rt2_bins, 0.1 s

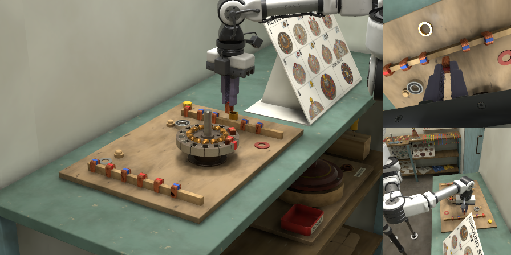R 681 -172 93, 0 0 -100, -99 10 0, 11. Base. Camera -21 1125 656, 49 -78 -40, -85 -53 0

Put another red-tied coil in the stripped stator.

0 126 136 133 128 128 108 255 128 128 128
